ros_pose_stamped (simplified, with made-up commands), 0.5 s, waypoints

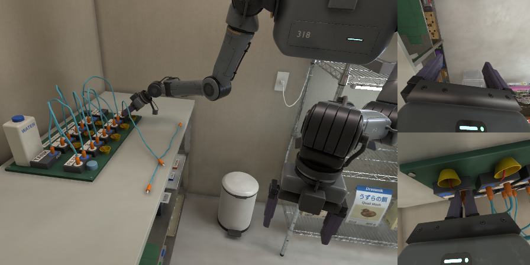R -67 -811 60, 25 -72 -65, 96 29 4, 12. L 535 -31 225, 0 0 -100, 0 100 0, 94. Base. Camera 905 -124 590, -84 -25 -48, -32 95 6
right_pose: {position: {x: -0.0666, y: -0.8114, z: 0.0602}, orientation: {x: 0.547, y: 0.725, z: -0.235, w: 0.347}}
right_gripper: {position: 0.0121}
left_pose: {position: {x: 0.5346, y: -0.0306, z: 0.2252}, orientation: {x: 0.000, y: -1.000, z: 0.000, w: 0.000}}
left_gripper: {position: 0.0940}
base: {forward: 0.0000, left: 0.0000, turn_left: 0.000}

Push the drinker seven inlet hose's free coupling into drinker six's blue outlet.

right_pose: {position: {x: -0.0673, y: -0.8096, z: 0.0611}, orientation: {x: 0.549, y: 0.726, z: -0.231, w: 0.344}}
right_gripper: {position: 0.0271}
left_pose: {position: {x: 0.5344, y: -0.0306, z: 0.2255}, orientation: {x: 0.000, y: -1.000, z: 0.000, w: 0.000}}
base: {forward: 0.0001, left: -0.0001, turn_left: 0.000}
